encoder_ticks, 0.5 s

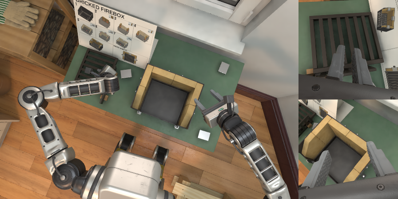R joints 106 60 -86 114 -80 59 6, 478 -140 393, 45 54 -71, 76 -64 0, 60. L joints 90 53 -105 111 -125 101 130, 446 343 184, 20 58 -79, 95 -33 0, 13. Torso joints 393. Base. Camera 326 20 1184, 9 4 -100, 36 -93 -1
3252,2733,1068,3340,1139,2714,2118,60,3072,2656,849,3315,631,3194,3532,13,393,0,0,2048

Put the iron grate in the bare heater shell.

3252,2733,1068,3339,1140,2715,2118,60,3021,2675,898,3102,739,3101,3503,50,393,0,0,2048
